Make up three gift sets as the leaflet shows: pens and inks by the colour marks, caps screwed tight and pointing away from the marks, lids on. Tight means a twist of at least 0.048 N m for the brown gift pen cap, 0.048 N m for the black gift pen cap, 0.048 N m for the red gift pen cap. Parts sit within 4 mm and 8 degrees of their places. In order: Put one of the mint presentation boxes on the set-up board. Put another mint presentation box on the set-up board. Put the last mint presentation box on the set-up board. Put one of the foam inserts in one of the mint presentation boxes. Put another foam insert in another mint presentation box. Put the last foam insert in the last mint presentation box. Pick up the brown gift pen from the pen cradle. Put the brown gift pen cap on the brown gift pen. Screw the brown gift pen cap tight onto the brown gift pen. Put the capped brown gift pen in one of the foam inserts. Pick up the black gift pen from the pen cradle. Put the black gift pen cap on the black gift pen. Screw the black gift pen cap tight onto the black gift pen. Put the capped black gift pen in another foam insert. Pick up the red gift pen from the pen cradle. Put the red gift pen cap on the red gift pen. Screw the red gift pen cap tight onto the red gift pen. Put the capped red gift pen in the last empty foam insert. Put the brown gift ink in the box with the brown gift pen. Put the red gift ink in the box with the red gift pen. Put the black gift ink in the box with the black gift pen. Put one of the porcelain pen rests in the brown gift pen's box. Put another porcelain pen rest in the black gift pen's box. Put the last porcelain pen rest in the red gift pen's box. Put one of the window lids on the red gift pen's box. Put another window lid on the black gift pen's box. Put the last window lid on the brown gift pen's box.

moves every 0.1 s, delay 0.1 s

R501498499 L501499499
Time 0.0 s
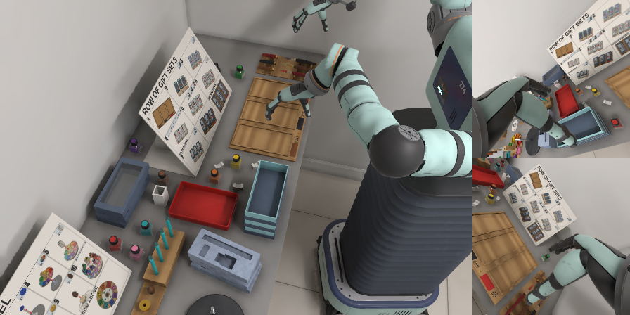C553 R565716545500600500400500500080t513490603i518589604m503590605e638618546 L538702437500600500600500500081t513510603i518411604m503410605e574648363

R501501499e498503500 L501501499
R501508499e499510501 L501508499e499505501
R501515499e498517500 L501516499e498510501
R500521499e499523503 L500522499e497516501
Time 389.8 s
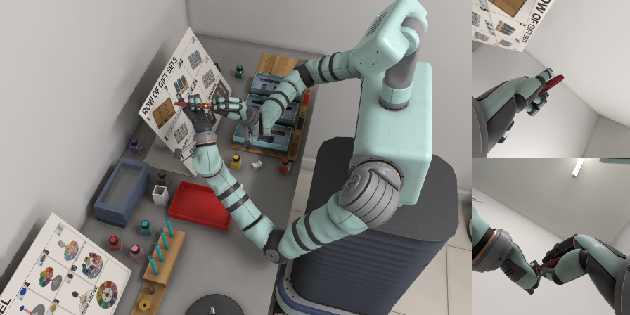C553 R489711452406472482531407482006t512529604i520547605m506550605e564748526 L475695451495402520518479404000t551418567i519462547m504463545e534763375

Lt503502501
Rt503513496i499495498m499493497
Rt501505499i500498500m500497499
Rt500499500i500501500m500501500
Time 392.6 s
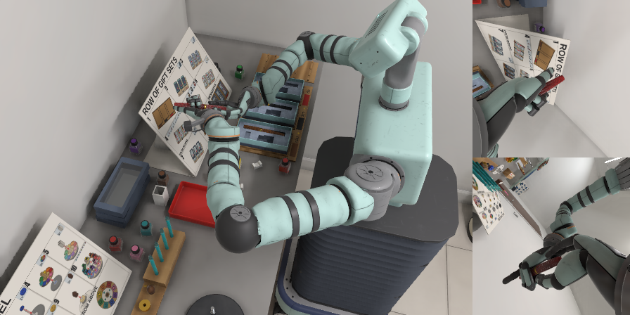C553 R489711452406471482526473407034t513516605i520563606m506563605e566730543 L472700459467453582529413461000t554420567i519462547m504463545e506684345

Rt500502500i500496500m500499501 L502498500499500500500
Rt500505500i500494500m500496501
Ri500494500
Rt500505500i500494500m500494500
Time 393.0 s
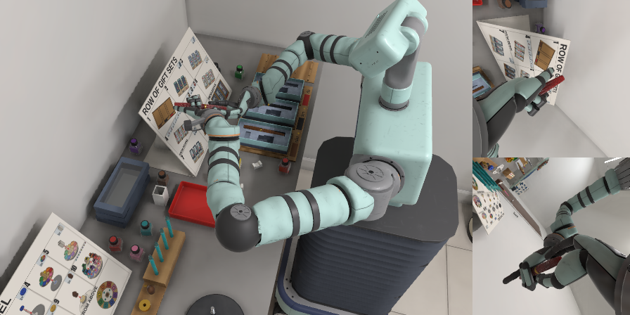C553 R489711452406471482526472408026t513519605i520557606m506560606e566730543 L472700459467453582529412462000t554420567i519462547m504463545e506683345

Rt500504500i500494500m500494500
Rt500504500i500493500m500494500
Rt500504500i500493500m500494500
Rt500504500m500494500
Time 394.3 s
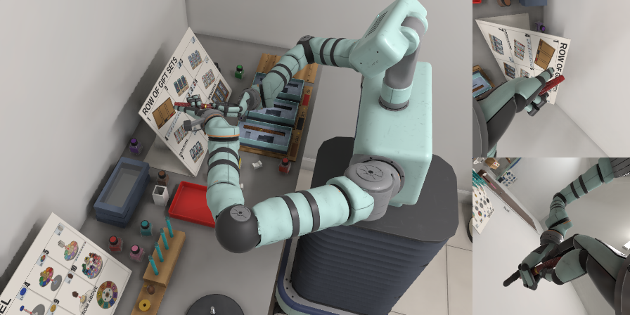C553 R489711452406471483529454416006t512527604i521547606m505546605e566734540 L472700459468452582528413460000t554420567i519462547m504463545e506684345

R501499499460488493500t503516494m500494497 L502498498504501501500
R502499499467490494500t504518494i496488496m499494497e497521476 L502498498503501501500
R502499499480494496500t504519493i497487495m499493497
Rt504516494i497488495m499494497 L502498500501500500500
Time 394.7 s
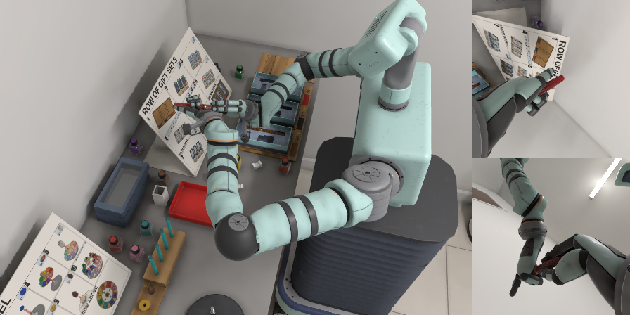C553 R489711452406472482533415460006t512528604i520547606m505546605e565744531 L473699459470447580529415455000t554420567i519462547m504463545e506689344

Rt504512496i498491496m500496498 L502499501501500500500
Rt504511497m500497499 L501498501
hold
R501498500t504513496
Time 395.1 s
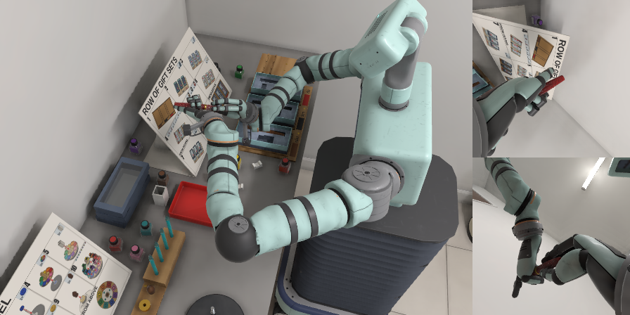C553 R489711452406472482533412466006t512527604i520547606m505545605e565746529 L473699459470446579528416454000t554420567i519462547m504463545e506690343

hold
Rt503512496 L501498500
hold
hold
Rt502507498i499495498m500499499
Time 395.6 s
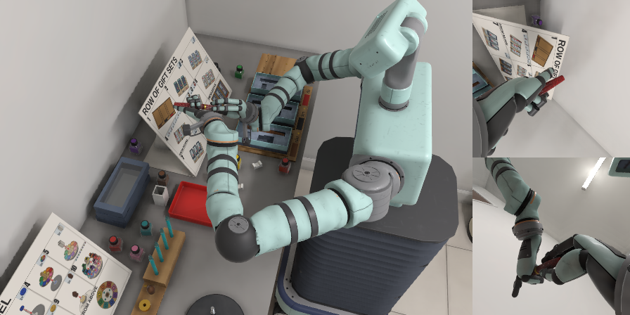C553 R489711452406472482533412466007t512527604i521547606m505546605e564746529 L472699458470446579529416454000t554420567i519462547m504463545e506690343

Rt500501500i500499500m500499500
Rt500499500i500501500m500501500
Rt500498500i499502500m500502500
Rt500498500i500502500m500503500
Rt501498500i500503500m500503500
Rt501493500i500510499m500510500
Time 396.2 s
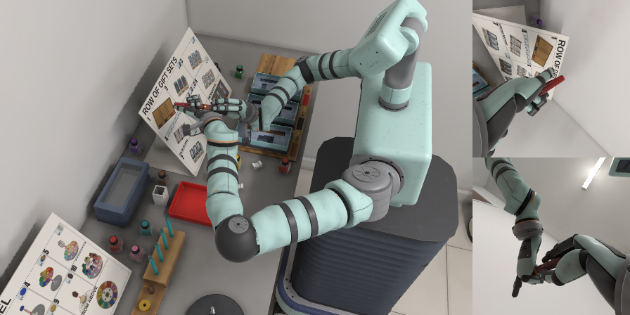C553 R489711452406472482533412466011t512525605i521549606m505548605e565746529 L472699458470446579529416454000t554420567i519462547m504463545e506690343

Rt501488500i499513499m500514500
Rt500491500i499512499m500513500
Rt500496500m501508500
Ri500503500
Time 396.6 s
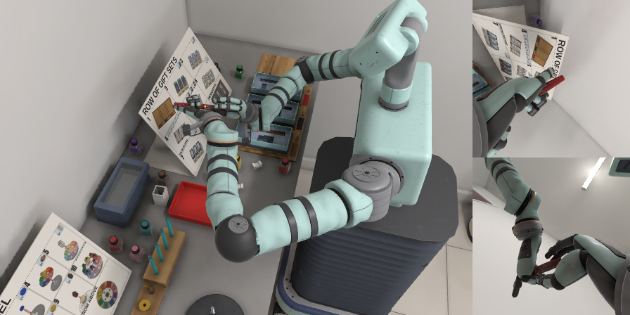C553 R489711452406472482533412466034t512515605i520562605m505562605e565746529 L472699458470446579529416454000t554420567i519462547m504463545e506690343

hold
R503499500
R507500501
R513502502
R520504504
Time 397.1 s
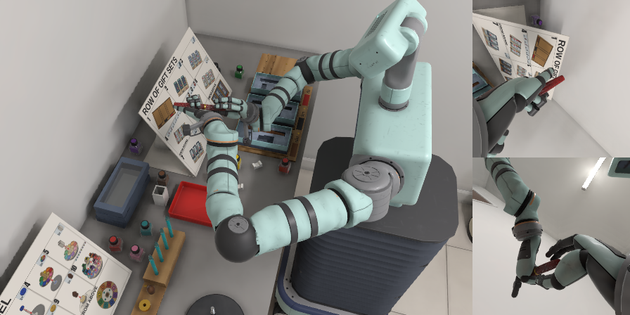C553 R490711452406472482533412466036t512515605i520564605m506564605e565746530 L472699458470446579529416454000t554420567i519462547m504463545e506690343

R524506503501499499500 L502498500498500501500
R522507500503496497500e511497513 L502499499494500503500
R516507494507493495500e503488515 L503500497489500505500
R507507487511489492500e495479515 L504500495483500507500
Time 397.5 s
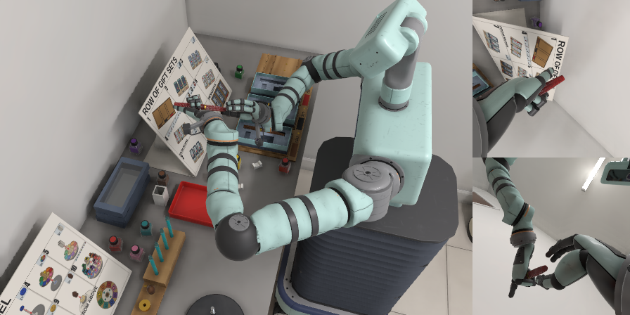C553 R499715453405475479531412465036t512515605i520564605m506564605e572747534 L473699458472449581530415457000t554420567i519462547m504463545e506688343

R501507482514486489500e487471515 L506499494479499509500
R498506479516485487500 L506499494476499510500
R497506478517484486500 L506500494475499510500
R497506478517484486500 L507499494475499511500
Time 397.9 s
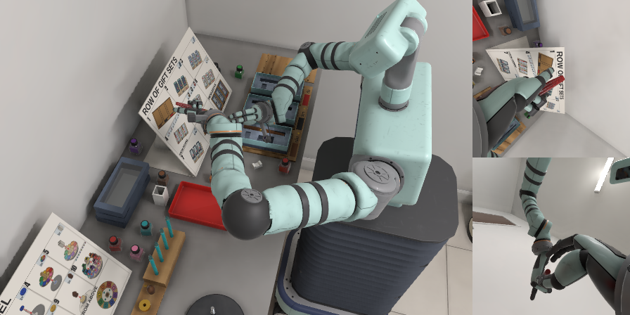C553 R500720443410499456525416451036t512515605i520564605m506564605e565732541 L475701456477475594544411487000t554420567i519462547m504463545e513661348

R496506478517484487500 L507499494474499511500
R496506478516484486500 L506499495474499510500
R496506478516484486500 L506499495475499510500e531453540
R496505479516485487500 L506499495477499510500e529463537
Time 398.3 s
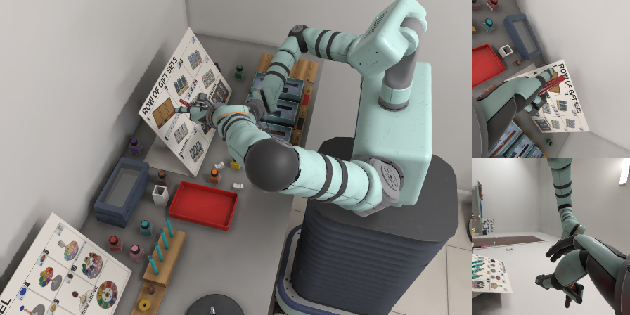C553 R498724434424525441522424439036t512515605i520564605m506564605e557720540 L477702454478503598557419515000t554420567i519462547m504463545e522643357

R496504482513488490500 L505499496481499508500e524474532
R498502487509492493500 L505499498486499506500e517484525
R500500492506495495500 L503499499491499503500e510491517
L502499499
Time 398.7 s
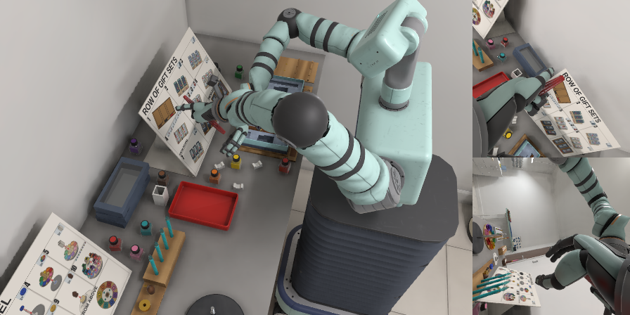C553 R496727427440547435523433430036t512515605i520564605m506564605e547701534 L479703452475527593566435537000t554420567i519462547m504463545e532632369

hold
hold
hold
Rt503501500i500502500
Rt522510499i501513500m500508502 L502499500500500501500
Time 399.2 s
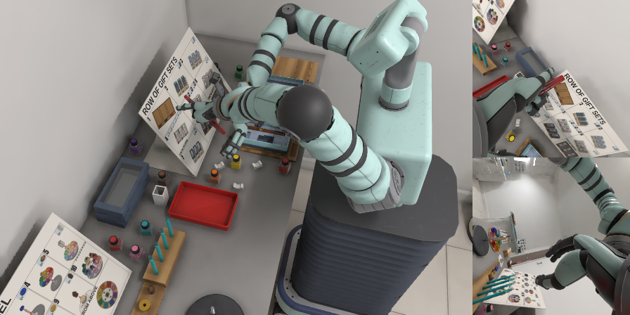C553 R496727426443550435523434429036t512515605i520564605m506564605e546698533 L479703451474530592566436539000t554420567i519462547m504463545e534631370

Rt540529490i502532495m500528502
Rt542547475i502545484m499546494
Rt522556464i501540480m498550483 L501498500
Rt496549465i500526481m498533484
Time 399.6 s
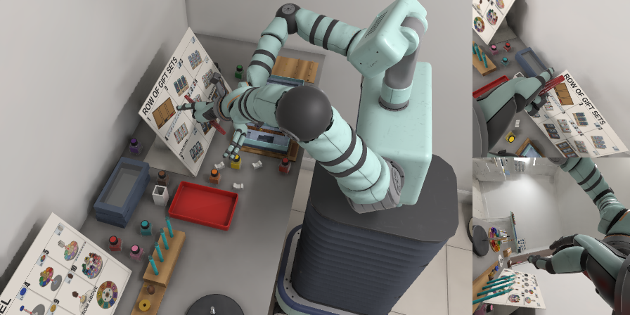C553 R497727426443550435523434429040t557547591i522601597m505599605e546698533 L479703451474530592567437539000t554420567i519462547m504463545e533631370

Rt486530478i500512489m499517489
Rt491512491i500501499m499509493
Rt497502499i499487509m500498501
Rt502498501i498467512m500477510
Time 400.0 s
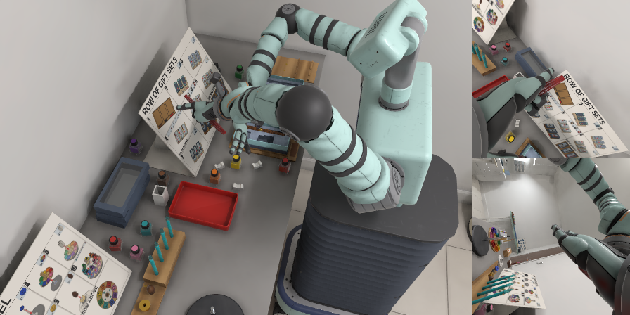C553 R497727426443550435523434429023t550585563i522617585m504626589e546698533 L479703452474530592567437539000t554420567i519462547m504463545e533631370

Rt503496503i498459505m500456509
Rt504496503i498466497m500454499
Ri499480493
Rt502499500m500487495
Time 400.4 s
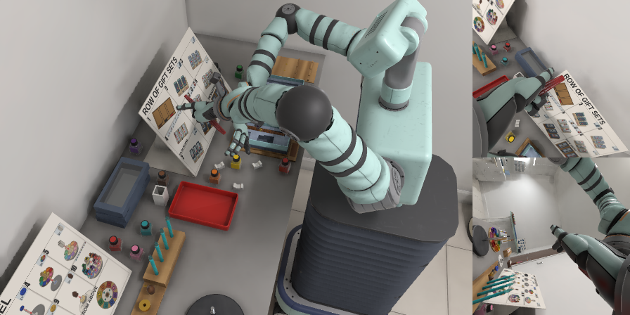C553 R496727426443550435523434429000t553582566i519573592m504578597e546698533 L479703452474530592567437539000t554420567i519462547m504463545e533631370

Rt501499500m500496498
Ri500499499
R500498499i500489494m500487493
R497496499500501501500i500489494
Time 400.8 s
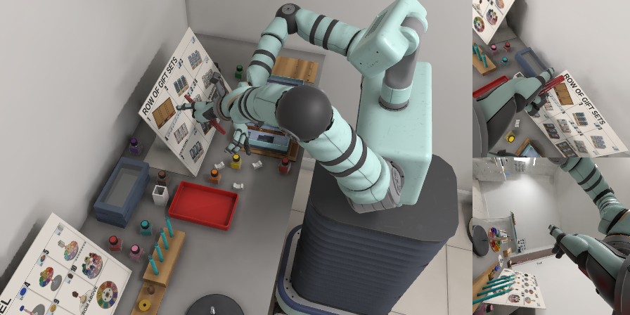C553 R496727426443550435523434429000t554580567i519565587m504568592e546697533 L479703452474530592567437539000t554420567i519462547m504463545e533631370

R493493500i500490494m500488493
R490490503500501501500i500491493m500490492
R489488505i500492492m500491491
R488486506i500497497m500497497
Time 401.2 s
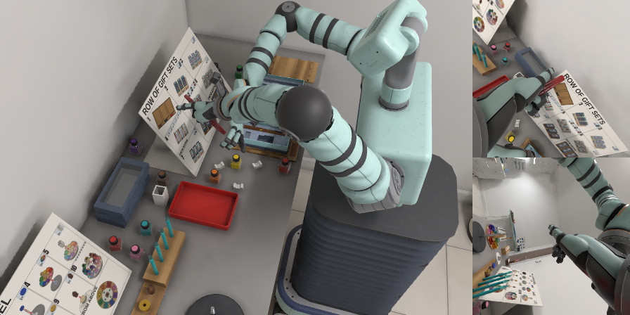C553 R492724427441549436523434428000t554580567i519553579m504555583e545695532 L479703452474530592567437539000t554420567i519462547m504463545e533631370

R488486506t499500500i499499498m500499498
R489487506t498501500i499498498m500498498
R490488505t497502500
R491490504t496502500i500497496m501497496
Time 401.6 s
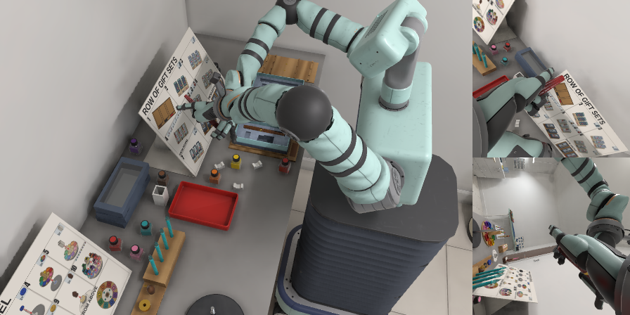C553 R487719430441549436523434428000t553581567i518550575m504551579e545687531 L479703452474530592567437539000t554420567i519462547m504463545e533631370

R494492503t495502499i500497497m501497496
R498495501t497501500i500497496m500497495
R500498500t497501499i500497495m500497495
Rt498501499i500498495m500497495
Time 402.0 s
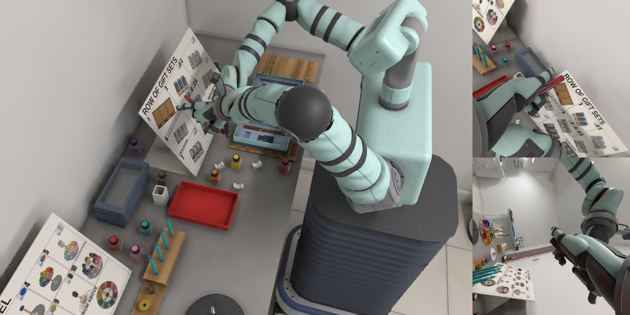C553 R484717431441549436523434428000t549583566i519546571m504548574e545683530 L479703452474530592567437539000t554420567i519462547m504463545e533631370

Rt498501499i500498496m500498495
Rt498501500i500498496m500498495
Ri500498496m500498495
Ri500499496m500498495
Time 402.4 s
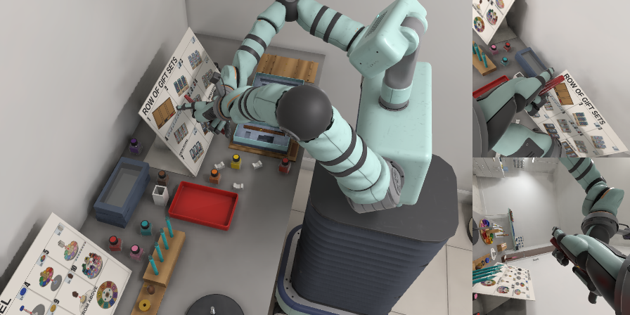C553 R484717431441549436523434428000t546584565i519543565m504545568e545684530 L479703452474530592567437539000t554420567i519462547m504463545e533631370

R501498500i500499496m500499495
Ri500499496m500499496
Ri500499496m500499496
R502498499i500499496m500500496 L501499499
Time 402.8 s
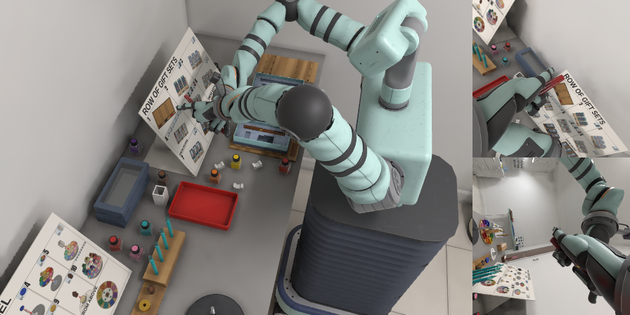C553 R484717431441549436523434428000t546584565i519542560m504543562e545684530 L479703452474530592567437539000t554420567i519462547m504463545e534631370

R501498498i500500496m500500496
Ri500500496m500500496
R501498498t501499500i500500496m500500496
R501498498t503498501m500500496
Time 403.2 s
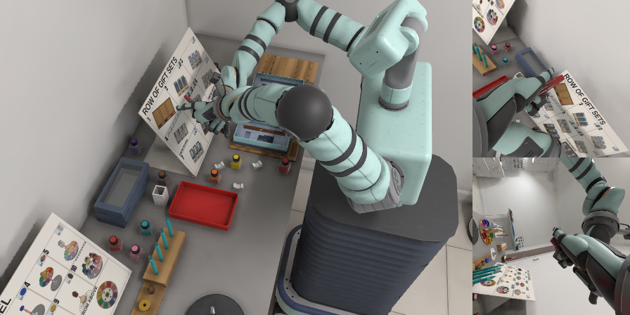C553 R484717430441549436523434428000t546584565i519541557m504542558e544684529 L479703451474530592567437539000t554420567i519462547m504463545e533631370

R501498498t505498501i501500496m500500496
Rt507497502m500501496
R501498498t507497501i501500496m500501496
R501498498m500501496
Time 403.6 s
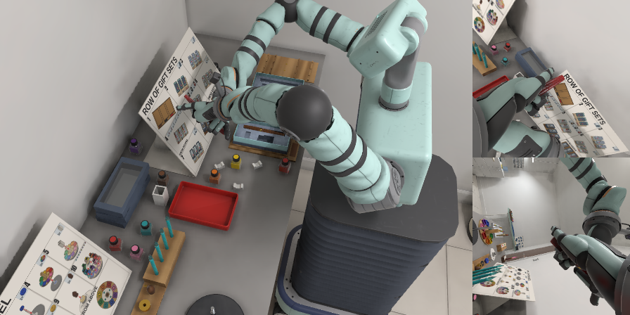C553 R484717430441549436523434428000t552582566i519540554m504540553e544684529 L479703451474530592567437539000t554420567i519462547m504463545e534631370

R501498498i500501497
R501498498i500501497m500501496
R501498498t501499501i500501497
R501498497i500501497m500501497 L502498500501501500500
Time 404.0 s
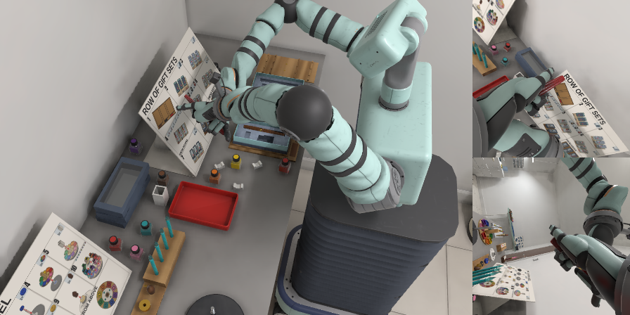C553 R483717429441549436523434428000t553581566i519539552m505539550e544684528 L479703451474530592567437539000t554420567i519462547m504463545e534631370

R501497497499499501500i500501497m500501497 L503497500505504498500
R501497498498497502500i500501497m500501497 L504496501511510494500
R501498498496496502500i500501497m500502497 L506494500517515491500
R501497497495496502500i500501497m500502497 L506493499521518490500t498499499
